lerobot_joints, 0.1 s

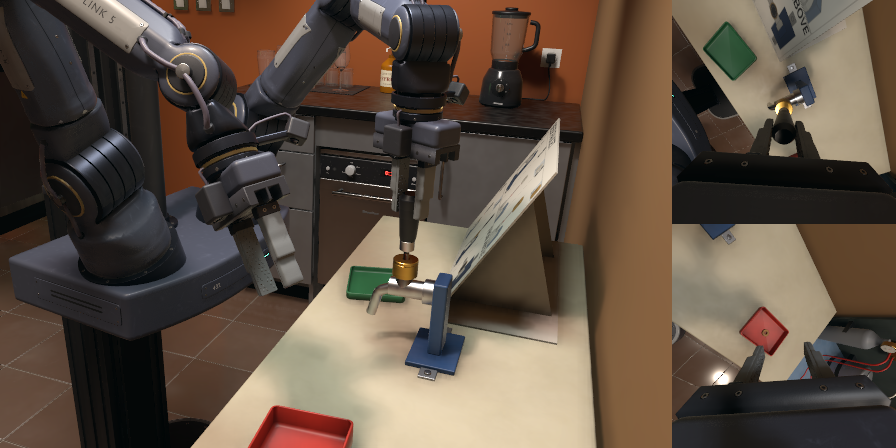R joints 1 -1 -3 121 -48 32 142, 444 -316 206, 53 -15 -84, 73 -42 54, 56. L joints -27 48 18 66 -29 83 -65, 494 -58 219, 0 0 -100, 92 -38 0, 30. Torso joints 519. Base. Camera 753 -802 491, -42 83 -36, 89 46 3
{"right_j1.pos": 1.3, "right_j2.pos": -0.8, "right_j3.pos": -2.8, "right_j4.pos": 120.8, "right_j5.pos": -47.5, "right_j6.pos": 31.8, "right_j7.pos": 142.5, "right_grip.pos": 51, "left_j1.pos": -26.6, "left_j2.pos": 47.9, "left_j3.pos": 18.1, "left_j4.pos": 65.7, "left_j5.pos": -28.7, "left_j6.pos": 82.9, "left_j7.pos": -64.7, "left_grip.pos": 27, "t1.pos": 518.7, "forward.pos": 0.0, "left.pos": 0.0, "turn_left.pos": 0.0}

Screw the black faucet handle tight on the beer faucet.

{"right_j1.pos": 1.3, "right_j2.pos": -0.7, "right_j3.pos": -2.8, "right_j4.pos": 120.8, "right_j5.pos": -47.6, "right_j6.pos": 31.8, "right_j7.pos": 142.5, "right_grip.pos": 51, "left_j1.pos": -23.8, "left_j2.pos": 48.8, "left_j3.pos": 23.8, "left_j4.pos": 65.6, "left_j5.pos": -32.6, "left_j6.pos": 84.3, "left_j7.pos": -91.5, "left_grip.pos": 18, "t1.pos": 518.8, "forward.pos": 0.0, "left.pos": 0.0, "turn_left.pos": 0.0}
